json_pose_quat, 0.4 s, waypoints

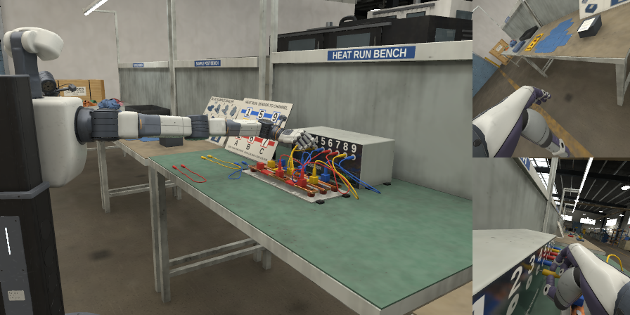R 316 -969 928, -14 -70 -70, -76 -38 53, 1, tips 17 35 106, 18 56 108, 7 45 64, -10 42 57, -22 42 52. L 582 128 1003, 0 0 -100, -100 0 0, 96, tips 15 12 123, 21 -106 124, 4 -106 125, -13 -107 122, -28 -104 102. Base. Camera -1149 -610 1252, 97 -3 -23, -3 -100 0
{"right": {"position": [0.316, -0.969, 0.928], "rotation": [0.373, 0.824, -0.415, 0.101], "gripper": 0.001, "thumb": [0.017, 0.035, 0.106], "index": [0.018, 0.056, 0.108], "middle": [0.007, 0.045, 0.064], "ring": [-0.010, 0.042, 0.057], "little": [-0.022, 0.042, 0.052]}, "left": {"position": [0.582, 0.128, 1.003], "rotation": [0.000, 0.707, -0.707, 0.000], "gripper": 0.096, "thumb": [0.015, 0.012, 0.123], "index": [0.021, -0.106, 0.124], "middle": [0.004, -0.106, 0.125], "ring": [-0.013, -0.107, 0.122], "little": [-0.028, -0.104, 0.102]}, "base": [0.000, 0.000, 0.000]}

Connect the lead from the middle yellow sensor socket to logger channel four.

{"right": {"position": [0.318, -0.972, 0.928], "rotation": [0.378, 0.822, -0.412, 0.109], "gripper": 0.000, "thumb": [0.019, 0.047, 0.100], "index": [0.021, 0.044, 0.101], "middle": [0.007, 0.044, 0.064]}}
